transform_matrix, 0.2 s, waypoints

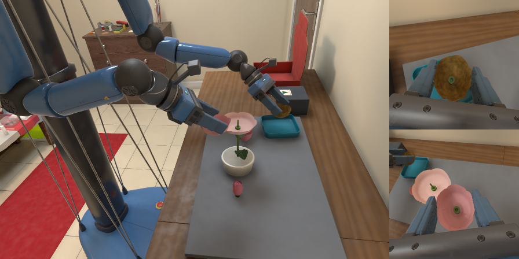R 509 -79 250, 62 44 -65, 57 -82 0, 59. L 634 246 118, 75 -19 -63, -24 -97 1, 58. Base. Camera 688 -579 599, -35 74 -57, 92 37 -9
right matrix: 0.531 0.573 0.624 0.509 0.372 -0.819 0.436 -0.079 0.762 0.000 -0.648 0.250; gripper: 0.059
left matrix: 0.615 -0.244 0.750 0.634 -0.151 -0.970 -0.192 0.246 0.774 0.006 -0.633 0.118; gripper: 0.058
base: 0.000 0.000 0.000

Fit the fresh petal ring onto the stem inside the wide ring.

right gripper: 0.056
left matrix: 0.620 -0.210 0.756 0.639 -0.129 -0.978 -0.166 0.258 0.774 0.006 -0.633 0.106; gripper: 0.055
